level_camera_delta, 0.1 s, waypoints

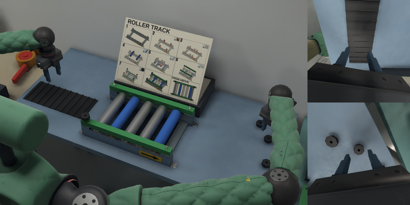R 476 1260 1124, 0 100 1, 66 0 -75, 52. L -466 1161 1385, 0 100 0, 60 0 80, 51. Base. Camera 1322, -1 69 72, 100 1 0

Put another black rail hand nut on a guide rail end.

R502539501500499500500 L500500500500500500500 B500500500
